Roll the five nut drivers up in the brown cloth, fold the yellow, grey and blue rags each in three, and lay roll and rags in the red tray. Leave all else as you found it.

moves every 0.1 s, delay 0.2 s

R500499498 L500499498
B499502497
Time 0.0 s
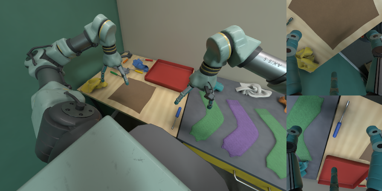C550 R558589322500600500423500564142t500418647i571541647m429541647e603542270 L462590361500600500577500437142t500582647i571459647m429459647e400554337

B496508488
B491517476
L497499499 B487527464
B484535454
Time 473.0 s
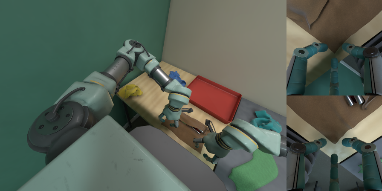C551 R576635274499600502589502454039t500472646i524514647m476514646e630556233 L537635311500600500550500414035t500528646i521488645m479488645e487553355

R499499500 L496500499500499500500
hold
hold
R499499499
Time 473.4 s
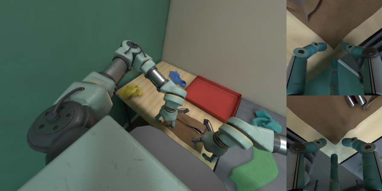C551 R576636275500600500588500453039t500472646i524514647m476514646e629556235 L534636311501600500553500415040t500528647i524486647m476486647e484554355

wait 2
R499503500 L500502500
R499507500 L501507500
R500511500 L502511500
R500512500 L502512501
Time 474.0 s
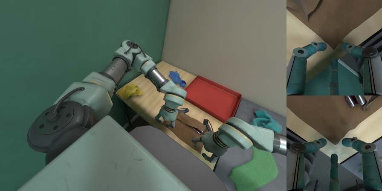C551 R575636275500600500588500453039t500472646i524514647m476514646e629556235 L534636311500600500553500415040t500528647i524486647m476486647e484555355

R500512500 L502512501
R500512500 L501512500
R499511499 L501511499
R499510499 L500509499
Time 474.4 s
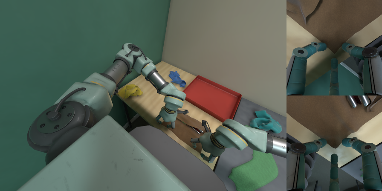C551 R576640275500600500588500453039t500472646i524514647m476514646e629559236 L534640311500600500553500415040t500528647i524486647m476486647e485558355

R499506500 L500506499
hold
hold
R500501500t500503501i498498501m503498501 L500501500t500495500i496502500m504502500
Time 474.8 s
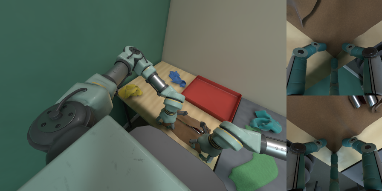C551 R576644275500600500588500453039t500473646i524514646m476514646e628561236 L535644311500600500553500415040t500528647i524486647m476486647e485560355

Ri497497501 L501501501i496503500m505503500
R501501501t500504500m504498500 Lt500494500i496503500
R501502501t500505500i496497500m505497500 L502501501t500495500i496503500m505503500
R501502502t500505500i495497500m505497500 Lt500495500i496503500m505503500
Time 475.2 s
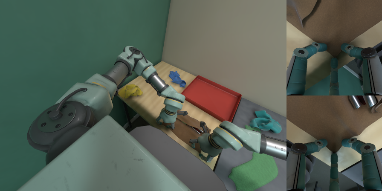C550 R573641277500600500588500452036t500475647i522513647m477513647e625558238 L533641314501600500552500415034t500524647i522487647m478487647e484557358

Rt500505500i496497500m505498500 L502501501t500494500i496503500
R501502501t500505500i496497500m505497500 L501501502t500494500i496502500m505503500
R502502501t500501500i496497500m505497500 L501501502t500499499i496502500m505503500
R502502501i496497500m505497500 L501501502i496502500m505503500
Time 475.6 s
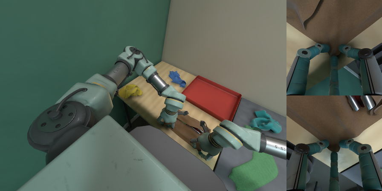C550 R573640278500600501588500452025t500479647i517510647m482510647e625558238 L534641314501600500552499414024t500520647i517490646m483490647e484557358

R502502501i496497500m505497500 L501501502i496503500m505503500
Ri496497500m505497500 Li496503500m505503500
Ri496497500m505497500 Li496502500m505502500
Ri496497500m505497500 Li496502500m505502500
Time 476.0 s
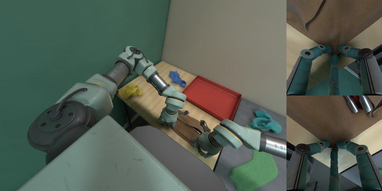C550 R573640279500600501588500452017t500479647i512507646m487507647e625558238 L534641315501600500552499415016t500520647i513492646m488494647e484557358

Ri496498500m505497500 Li496502500m505503500
Ri495498500m506497500 Li496502500m505503500
Ri495498500m506497499 Li495503500m506503499
Ri494498500m507497499 Li494503499m506503499
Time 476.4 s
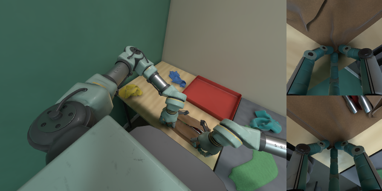C550 R573640279500600500588500452011t500479647i509504647m491505647e625558238 L534641315500600500552500415010t500519646i509495647m493496647e484557358

Ri497500499m508496499 L500502500i496501498m504502498
Rt500504499i494498497m507497496 Lt500495499i492504495m509504495
R500503500t500508497i489495493m512494492 L500502500t500491497i487506492m514507491
R501500501t500511495i483492490m516492489 L501498500t500490496i484507491m516508490
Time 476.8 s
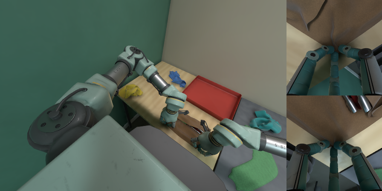C550 R574640279501600500588500452009t500479647i508503648m492503649e625558238 L534640315500600500552500415008t500519646i509496648m493497648e485556358

R501496501t500509496 L501494501
R501491502501502501500 L501490502498498499500
R502488502502505503500 L501488503497495498500
R503488502503510505500 L502488503495490497500
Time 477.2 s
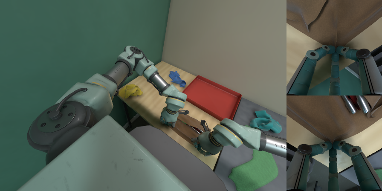C550 R577643278500600500588500453003t500486645i507500647m493500647e628561237 L537643313500600500553500415003t500514645i508499647m494500647e487560355

R503490502505514507500 L502490503493486495500
R504491502506517508500 L503491504492483494500
R503492503506517509500 L503492505492483494500
R503492502505516509500 L503492504492484494500
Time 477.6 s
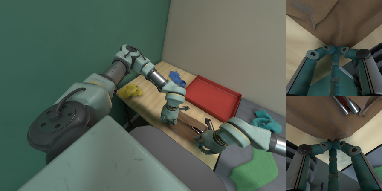C551 R578640278495600503583506444003t500486645i507500647m493500647e630561232 L538640314504600495561493421003t500514645i508499647m494500647e481559356

R502493502505514508500 L502494504493486495500
L501495502495490496500
R500497500502504502500
hold
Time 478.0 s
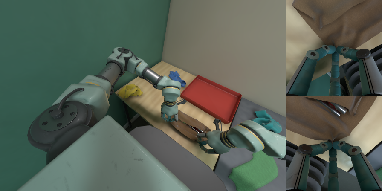C551 R579637280486598512569518430002t500486645i507500647m493500647e633564222 L540637316513598487575481436003t500514645i508499647m494500647e472563357

hold
hold
L499499499
hold
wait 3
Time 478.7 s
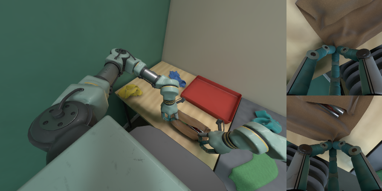C551 R579637280485598514566521428002t500486645i507500647m493500647e634564221 L540637316516598485577479440003t500514645i508499647m494500647e470563357

hold
R501498501500506503500e501500496 L500498501497495500500
R502497502501511506500 L501497502494489499500
R504497502501516509500 L502496504491484498500
R504497502502517511500 L502497504489483498500
R504496502502518511500 L502496504489482498500
R504496503502518511500 L502496504489482498500
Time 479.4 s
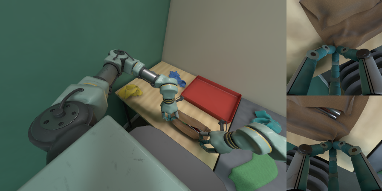C551 R580637281480597516556525421002t500486645i507500647m493500647e634566217 L540637317518597481583475450003t500514645i508499647m494500647e467565357

R504496503501519511500 L502496504489482498500
R504496503502519512500 L502496504489482497500
R503496502502518511500 L502496504489482498500
R503496502501518511500m516495491 L502496504489482498500
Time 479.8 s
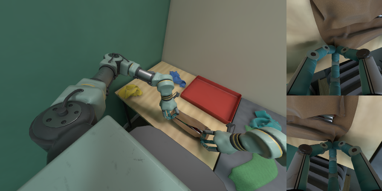C551 R581636282472593524533533411002t500486645i507500647m493500647e635570210 L542635318526593473591467474003t500514645i508500647m494500647e461569357

R503497502498518510500 L503497503489482501500
R503497502496519510500 L502498503490481503500
R502498502494518509500 L503497503491482505500
R502497502494518509500 L502498502491482506500
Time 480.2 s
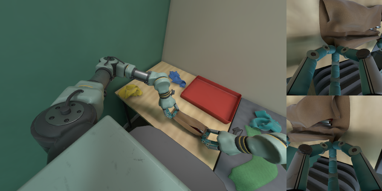C550 R582634284466588532507536407002t500486645i507500647m493499647e635573203 L543634320534588467593464500003t500514645i508500647m494500647e455573355

R502498502494518509500 L502497502490482506500
R502497502494518509500 L501498502490482506500
R502498502494518509500 L501497503490482506500
R502497502494518509500 L501498503491482506500
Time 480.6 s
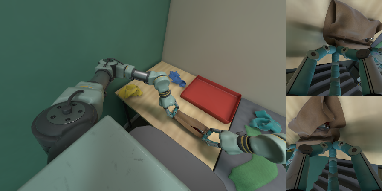C551 R583634285463587533481528406002t500486644i507500647m493499647e634576201 L544634321536586465593472525002t500514645i508500647m494500647e454575355

R502498502494519509500 L502498503491481506500
R502497502494519509500 L502498502491481506500
R502498501493518509500e500502498 L502497502490482506500
R502497502494518509500 L502497502490482505500
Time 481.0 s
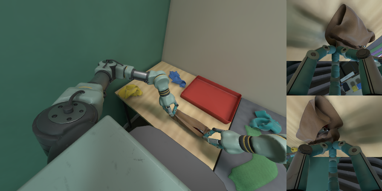C551 R584633286461585535458517411002t500487644i507500647m494499647e634578200 L545633322538585463586483548002t500514645i508500647m494500647e453577354

R502498502493518509500 L501497502491482506500
R502498502493518509500 L501498502491482507500
R502498501492518509500m516495491 L501498502491482507500
R501498502492518508500 L502499502491482508500
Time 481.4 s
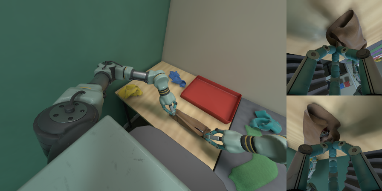C551 R585633287460583538437504422002t500487644i507500647m494499647e633578199 L546633323540583461573496568002t500513644i508500647m494500647e452579354

R501498502492518508500 L502499502492482508500
R501499502491517508500 L502498502492483508500
R502499501491517508500 L501499502491483508500
R502498502491518508500i484495491 L501499501491483508500
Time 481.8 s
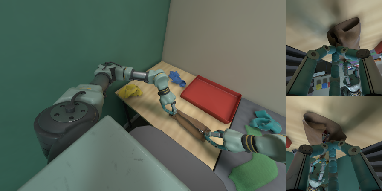C550 R586632288459583538422490439001t500488644i507500647m494499647e633580199 L547633324541583462556511582002t500513644i508500647m494500647e453580353

R502499502492518508500 L501499501491482508500
R501499502492518508500 L502498501492482508500
R501499501492518508500 L502498502492482508500
R501499501491518508500 L502498502492483508500
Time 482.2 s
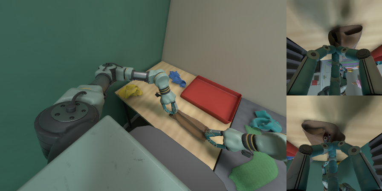C551 R587632289459583538412475460001t500489643i507499647m493498647e632581199 L547633325541583461535525590002t500513644i508500646m494500647e453581353

R502498502491518508500 L502499502491483508500e504499501
R502498503491517508500 L501499502491483508500
R502498502492516508500 L501499502492483508500
R501499501493514507500 L501498502493485507500
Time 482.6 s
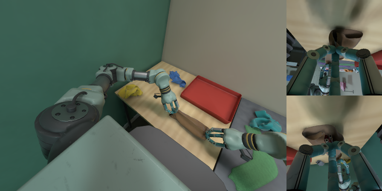C550 R588632290459583538409463483000t500490643i507499647m493498647e632583200 L548632326541583461511537592002t500513644i508500646m494500647e454582353

R500499500496509504500
L500498500498496502500
R499499499500501500500
hold
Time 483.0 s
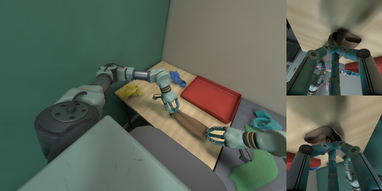C551 R588632290459583538411454503000t500490643i507499647m493498647e631584200 L549632327541583462491546588002t500513644i508500646m494500647e454581353

L499499499
R500498500 L500499499500500500500
R502499502499502501500 L502500501499498501500
R504500504498504502500 L504500504498496502500
R506501506497505502500 L506500507498495502500
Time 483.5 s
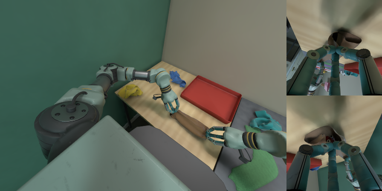C551 R588632290459583538411454504000t500490643i507499647m493498647e631584200 L549632327541583461490546588002t500513644i508500646m494500647e454581353

R507501507497505502500 L507500508498495502500
R507500508498505502500 L507501507498495502500
R507501508498505502500e500498508 L507501507497495502500
R507501508498505502500 L507502507497495502500
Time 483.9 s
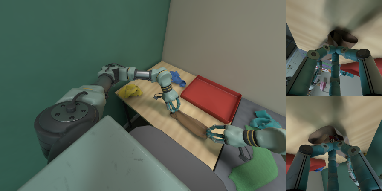C551 R591633293459583538413452511000t500490643i506499647m493497647e631584202 L551633329541583461484548586002t500513644i508500646m494500647e456582353

R507502508498505502500 L506502507498495502500
R507503508498505502500 L506503507498495502500
R506503507498504502500 L506503506499495502500
R506503506498504502500 L506503506498496502500
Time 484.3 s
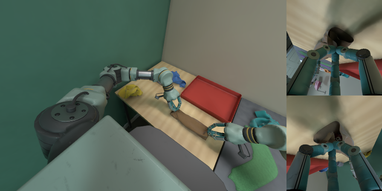C551 R594634296459583538415450518000t500490643i507499647m493498647e631584204 L554634332541582461477551583002t500513644i508500646m494500647e459583353

R505502506499503501500 L505502505499497502500
L503501503499498501500
R501500501500501500500
hold
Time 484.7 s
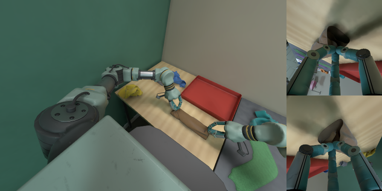C551 R596636298459583538417449523000t500490643i507499647m493498647e631585206 L556636334541583461472552581002t500513644i508500646m494500647e461583353

hold
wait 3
R501500501499500500500 L500500501500500501500
R503501503499501499500 L501502502501499501500
R504503505498501499500 L503504503501499502500
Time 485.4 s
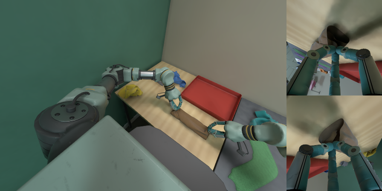C551 R596636299459583538417449523000t500490643i507499647m493498647e631585206 L557636334541583462471552581002t500513644i508500646m494500647e462583353

R504504505498501499500 L503505503501499502500
R503504505498501498500 L503505503502499502500
R503504504498501498500 L503504502502499502500
R503505504497500497500 L503504502503500503500
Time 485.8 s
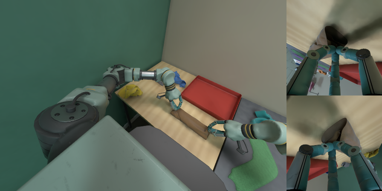C551 R598637300460584537417450525000t500490643i507499647m493498647e630585209 L557637336540584462469551581002t500513644i508500646m494500647e464583353

R503506503497500497500 L502505501503500503500
R503506503497500496500 L502505501503500503500
R502504503497500496500 L501505501503500503500
R501502502
